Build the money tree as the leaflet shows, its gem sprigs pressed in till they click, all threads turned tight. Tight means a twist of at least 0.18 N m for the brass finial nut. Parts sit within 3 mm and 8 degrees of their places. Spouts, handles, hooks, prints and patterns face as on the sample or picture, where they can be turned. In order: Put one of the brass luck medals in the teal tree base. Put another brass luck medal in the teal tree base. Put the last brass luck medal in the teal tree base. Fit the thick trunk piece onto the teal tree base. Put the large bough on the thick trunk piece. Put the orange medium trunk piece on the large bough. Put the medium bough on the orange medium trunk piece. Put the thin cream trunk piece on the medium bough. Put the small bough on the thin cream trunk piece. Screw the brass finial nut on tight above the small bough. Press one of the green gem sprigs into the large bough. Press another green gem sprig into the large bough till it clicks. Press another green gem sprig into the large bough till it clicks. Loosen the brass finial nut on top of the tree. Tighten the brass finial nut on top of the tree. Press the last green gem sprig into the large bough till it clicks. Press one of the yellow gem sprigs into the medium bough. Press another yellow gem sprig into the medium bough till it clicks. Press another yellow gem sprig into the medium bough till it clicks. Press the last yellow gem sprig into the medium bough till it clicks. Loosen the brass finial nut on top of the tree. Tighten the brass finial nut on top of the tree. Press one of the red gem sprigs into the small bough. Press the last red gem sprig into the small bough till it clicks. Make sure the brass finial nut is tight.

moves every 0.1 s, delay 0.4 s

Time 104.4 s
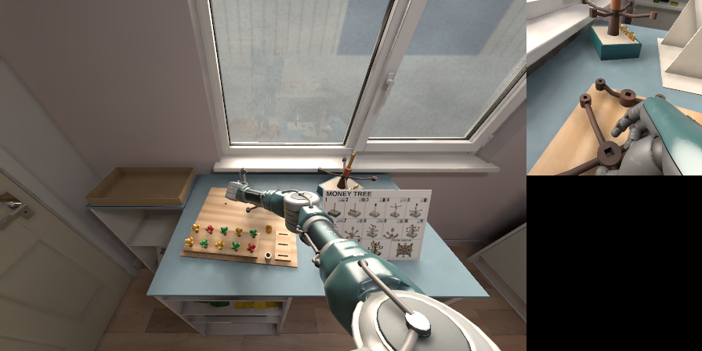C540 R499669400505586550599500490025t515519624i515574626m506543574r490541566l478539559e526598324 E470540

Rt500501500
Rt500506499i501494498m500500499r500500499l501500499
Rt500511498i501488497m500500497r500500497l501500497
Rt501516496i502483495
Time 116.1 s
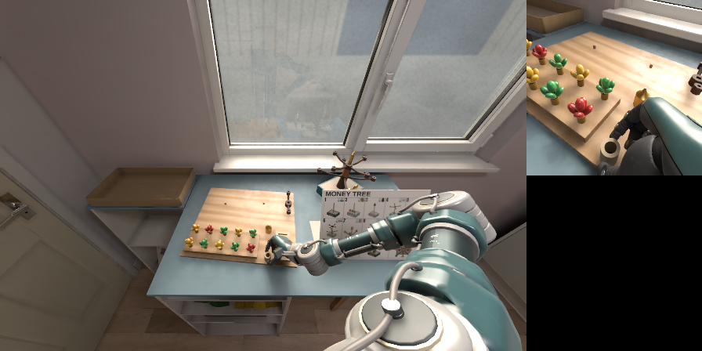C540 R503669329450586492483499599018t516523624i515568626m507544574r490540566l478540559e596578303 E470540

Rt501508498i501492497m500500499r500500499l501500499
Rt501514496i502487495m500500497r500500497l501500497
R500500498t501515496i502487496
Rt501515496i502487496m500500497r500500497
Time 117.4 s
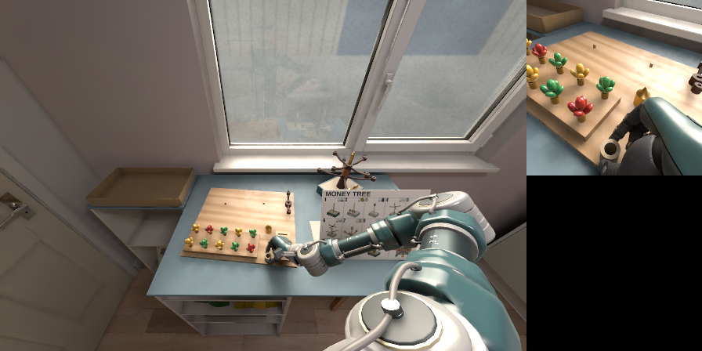C540 R503670329451587492483499599011t515528624i515563625m507544567r491540560l479540554e596578303 E470540

R508449506500511500500
R511450510500512500500m500501499r500502499
R515452514500512500500
R519455517501512500500e515478477
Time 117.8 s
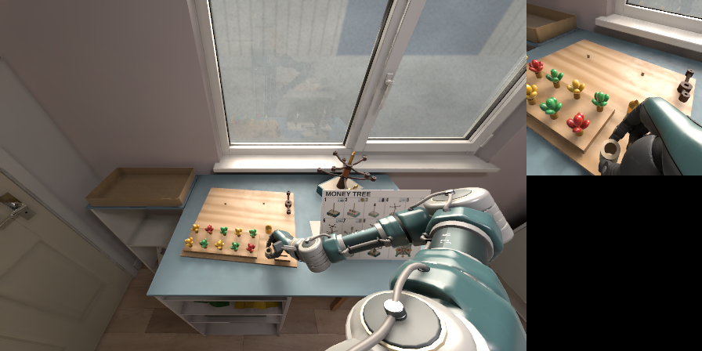C540 R504658330450587496490500600011t515527624i515562625m507544565r490541557l478541552e599572300 E470540

R522458520501513500500e515483476
R525462522500513500500
R528465524500513500500
R530469527500514500500
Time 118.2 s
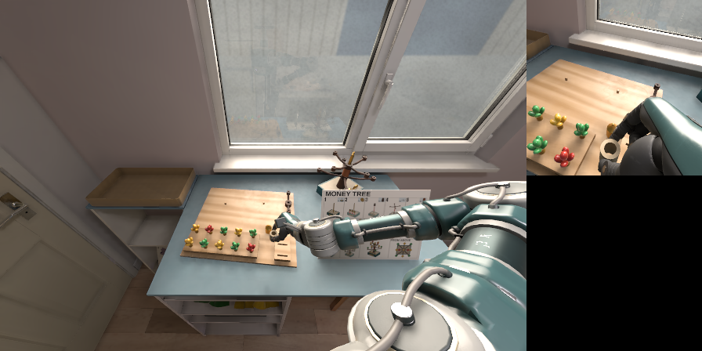C540 R509636335450587504508500600011t516528624i515563625m507545562r490543556l478542551e605561294 E470540

R532472529500514500500
R533476530500514500500
R535479531501514500500
R535482531501514500500
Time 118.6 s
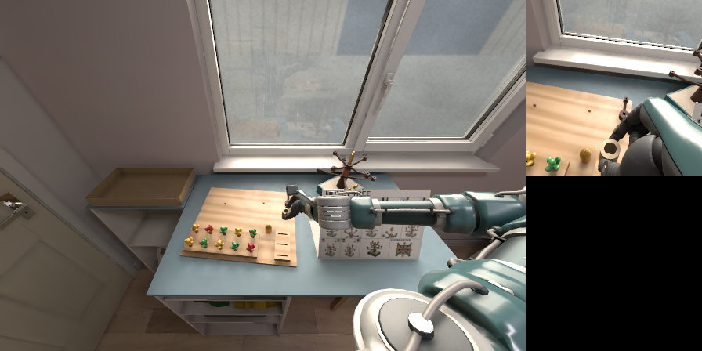C540 R520619345452587514527500596011t516528624i515563625m507545562r490543556l478542551e610554284 E470540

R535484531500515500500
R536486532500515499500
R536488533501514499500e498506506
R536490533501514500500
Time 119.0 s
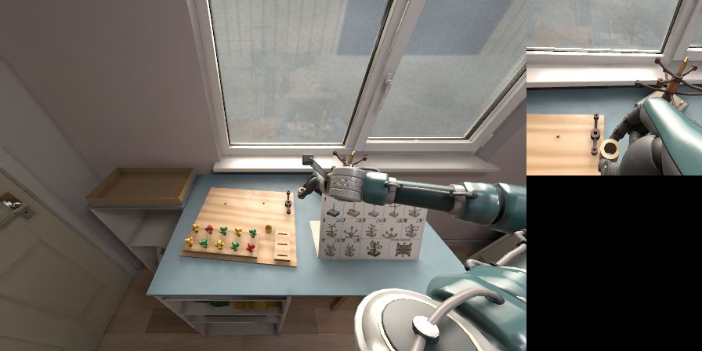C540 R535608359456586524547500589011t516528624i515563625m507545562r490543556l478542551e612552278 E470540

R537491533500514500500
R537491532500514499500
R537491532501514499500
R536492533501514499500t500516496
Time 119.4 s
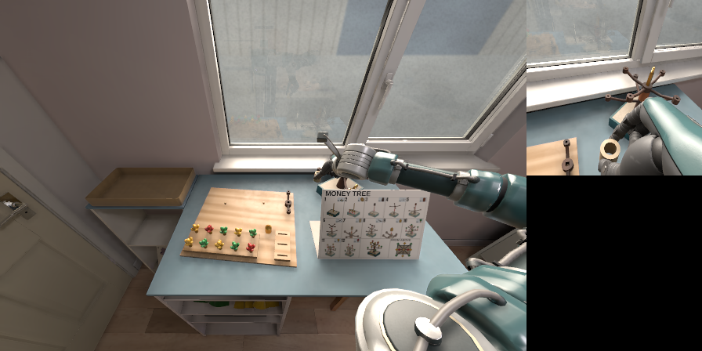C540 R552603374462587532565500576011t516528624i515563625m507545562r490543556l478542551e612553279 E470540

R536493533501513499500
R536493533501513499500
R536493532500512500500
R535494531500512500500
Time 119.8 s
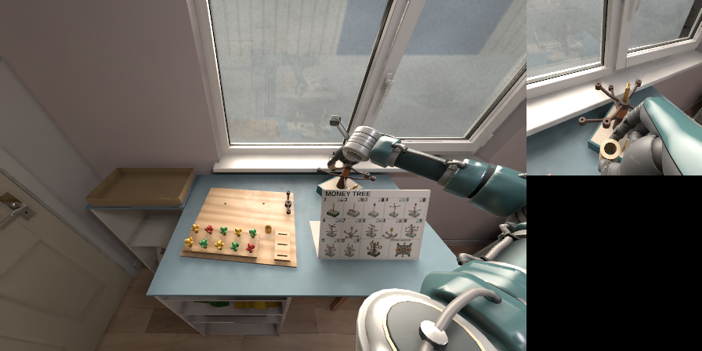C540 R568599389469587540579500561011t516528624i515563625m507545562r490543556l478542551e609555284 E470540

R533496529501511499500
R530499526501509499500
R528501524501508499500
R523505520501507499500
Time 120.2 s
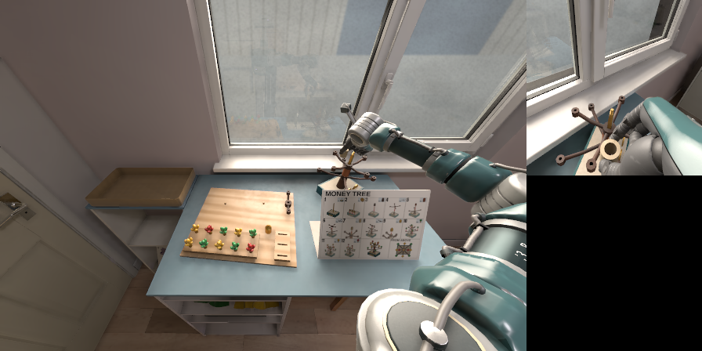C540 R583597402477587544588500547011t515528624i515563625m507545562r490543556l478542551e605558293 E470540

R515511513501505499500
R507511506501503499500
R503505500
hold
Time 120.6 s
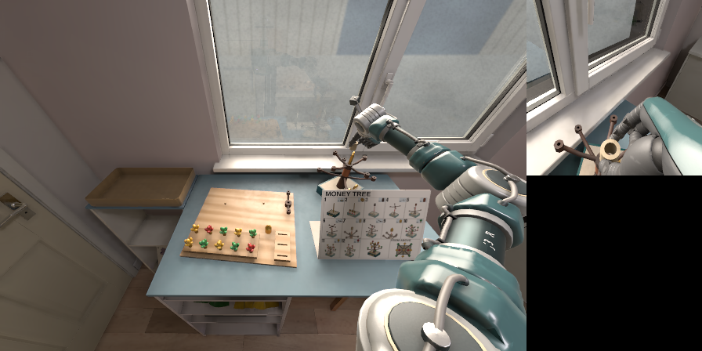C540 R599596417484587547595500532011t515528624i515563625m507545562r490543556l478542551e598562303 E470540

hold
Rt502516495
R498499499500501500500
hold
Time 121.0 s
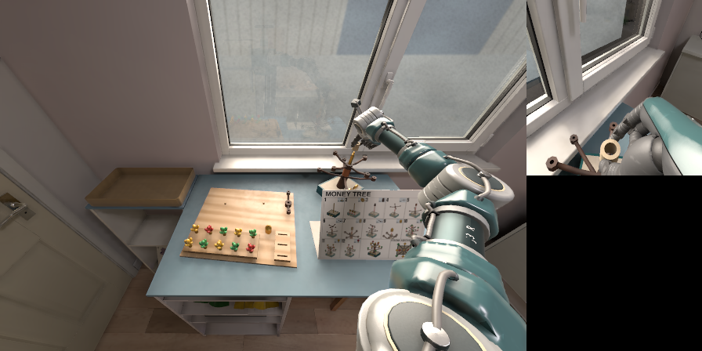C540 R604600421487587548596499527011t515528624i515563625m507545562r490543556l478542551e594564306 E470540

R499501499500500501500
R500504499500500502500
R500507499500500502500
R500508498
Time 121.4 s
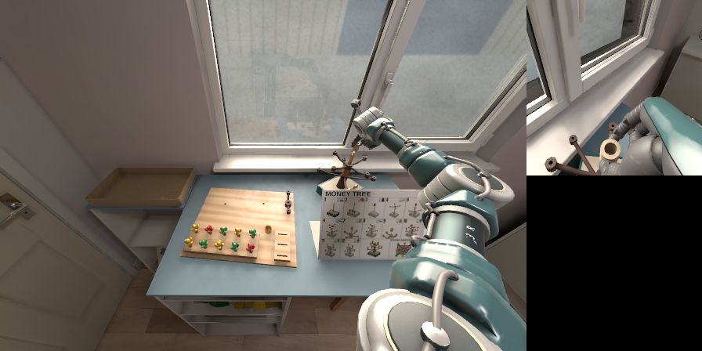C540 R604600421487587548596499527011t515528624i515563625m507545562r490543556l478542551e594564307 E470540

R500509498
R500511497
R499513498
R499515498
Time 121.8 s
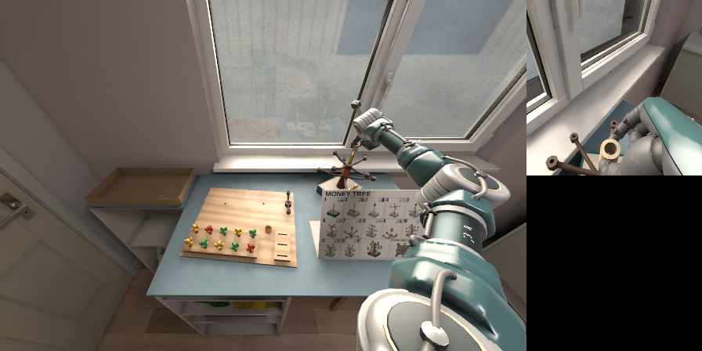C540 R604602422486586548596501527011t515528624i515563625m507545562r490543556l478542551e594565307 E470540

R499525498
R499533498
R499527498
R499514498
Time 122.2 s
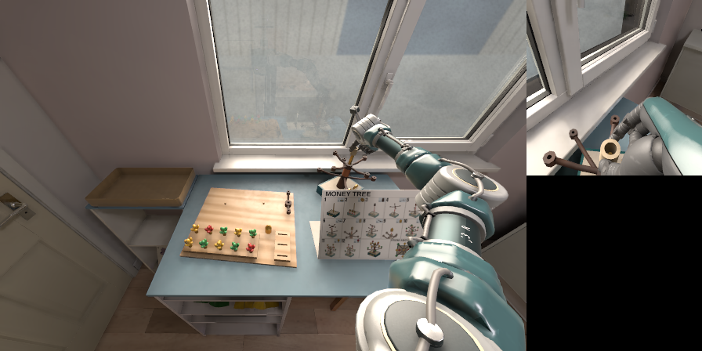C540 R604608422485586548596502527011t515528624i515563625m507545562r490543556l478542551e594566307 E470540

R499505498
hold
hold
hold
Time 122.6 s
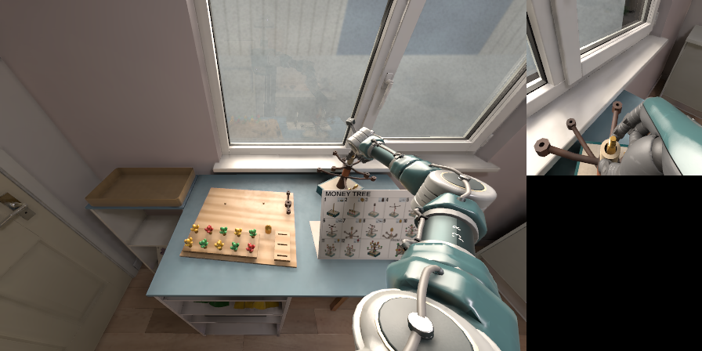C540 R604619422485586548596502527011t515528624i515563625m507545562r490543556l478542551e592569308 E470540

hold
hold
R498498498
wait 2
R498497497t502511497i502488496
R498495497t501504499i501496499
R499488498500499500500t500499500i500501500
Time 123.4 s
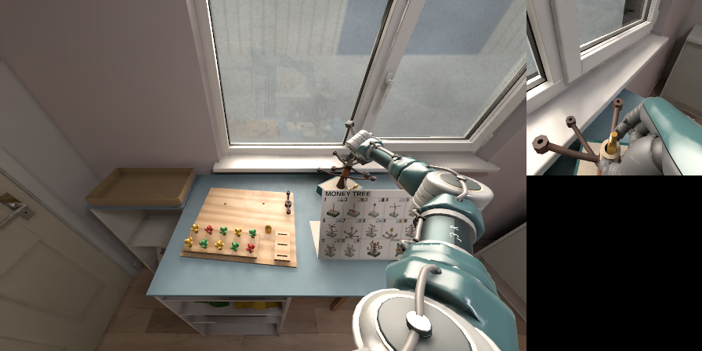C540 R604621422485586548596502526011t515528624i515563625m507545562r490543556l478542551e592569308 E470540

R498479498t500498500
R495465497500498500500t500498500i500501500
R490456495500497500500t500497500i500501500
R479458491500496500500t500494500i500505499m500499502r500499501l500499501
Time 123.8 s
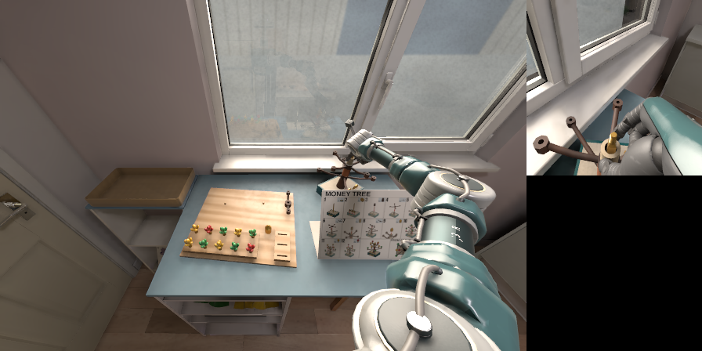C540 R603620422485586548596502527012t515528624i515564626m507545562r490543556l478542551e592569308 E470540

R468468488500496500500t500489500i500511499m500499506r500499502
R460488485500496500500t500487500i500514500m500498507r500498506l501498505
R456508484500496500500t500491500m499499507r500499504l500499503e504497497
R457522484500496500500m499500506r500497505l501499506
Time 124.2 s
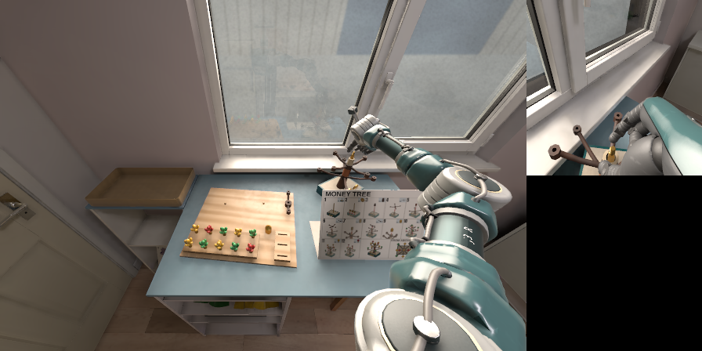C540 R600605421484586547595502530015t515525624i515566626m507545562r490543556l478542551e594566306 E470540

R460527485501496500500r500498504
R461532485500495500500m500501503l501499504
R462533486500495500500l500500502
R464535486500495500500m500500501r500501501l500500501
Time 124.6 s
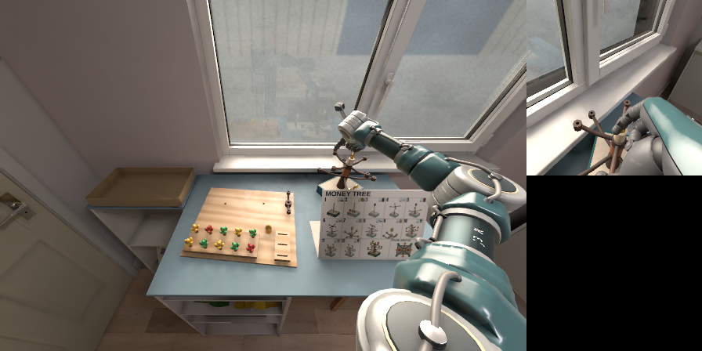C540 R583602415481586547593501536034t515513624i515580626m506543570r490541561l478540555e597563304 E470540

R465536486500495500500r500501501
R465535487500495500500r500501501
R465535487500496500500r500501501
R465536487500496500500
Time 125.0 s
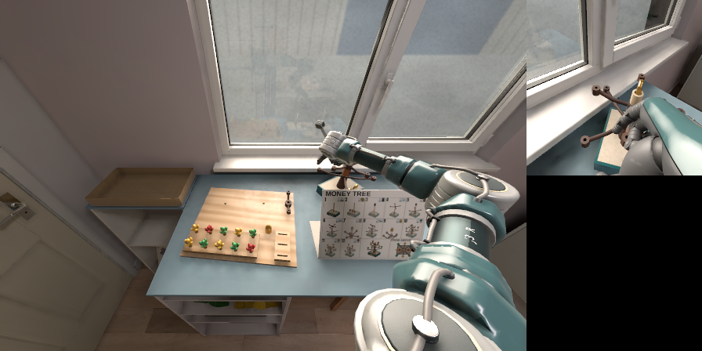C540 R566616409478586546591500542035t515512624i515581626m506544574r490539564l479539559e596565304 E470540

R466537487500495499500
R468538487500496499500e484516511
R468538487500496500500e483516511
R470538488500496500500e482520509
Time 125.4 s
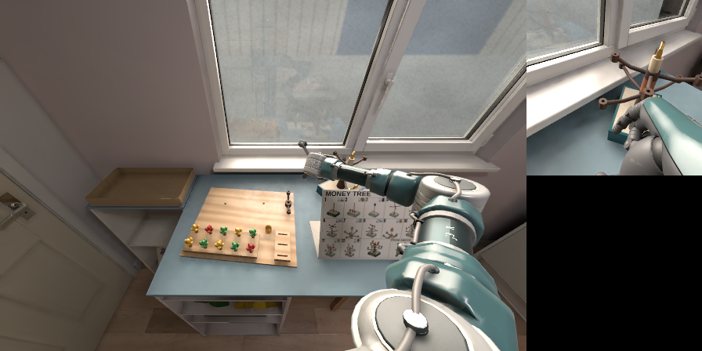C540 R551632404476586544588500548035t515512624i515581626m506544574r490540566l479539559e593571308 E470540

R474539489500497500500e482521507
R482533492500498500500e485517505
R491524495500498500500e490512503
R497512497
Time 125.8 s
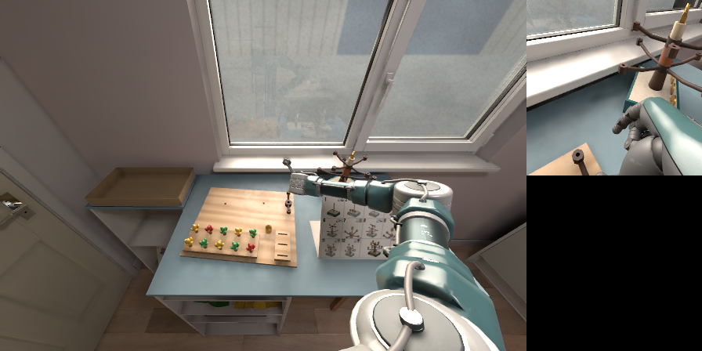C540 R537649399473587542584500554035t515512624i515581626m506544574r490540566l479539559e586577312 E470540

hold
hold
hold
hold
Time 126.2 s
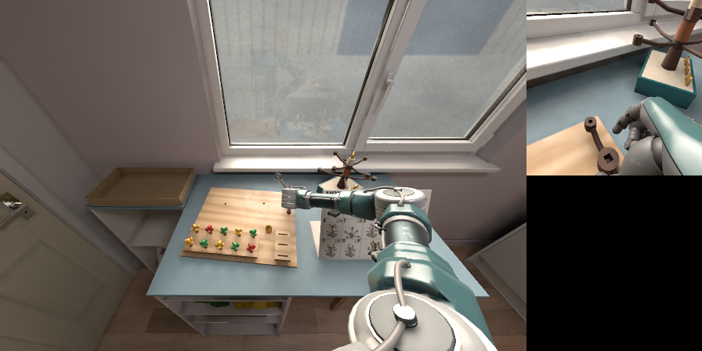C540 R531662397472587541583500556035t515512624i515581626m506544574r490540566l479539559e580585314 E470540

hold
R500499499
hold
R500499499
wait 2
R500504498t500503501i500497500
R500509498t500505501i500495500
R499513499501500500500t500505500
